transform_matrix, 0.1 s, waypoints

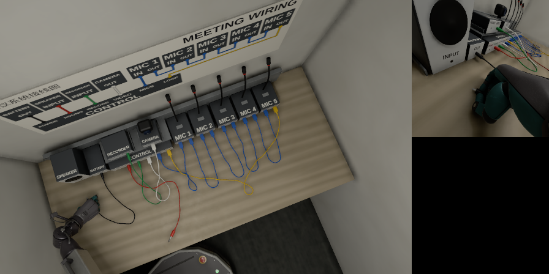R 748 148 -5, 33 9 -94, 27 -96 0, 0, tips 18 36 103, 19 56 102, 7 35 84, -8 31 76, -18 32 68. Base. Camera 560 -367 1404, 17 -7 -98, -42 -91 0
matrix: 0.903 0.268 0.335 0.748 0.253 -0.963 0.090 0.148 0.346 0.004 -0.938 -0.005; gripper: 0.000; thumb: 0.018 0.036 0.103; index: 0.019 0.056 0.102; middle: 0.007 0.035 0.084; ring: -0.008 0.031 0.076; little: -0.018 0.032 0.068
base: 0.000 0.000 0.000

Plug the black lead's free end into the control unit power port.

matrix: 0.904 0.268 0.334 0.748 0.253 -0.963 0.089 0.148 0.346 0.005 -0.938 -0.005; gripper: 0.001; thumb: 0.021 0.058 0.089; index: 0.024 0.038 0.090; middle: 0.007 0.032 0.079; ring: -0.008 0.029 0.071; little: -0.016 0.031 0.062
base: 0.000 0.001 0.000
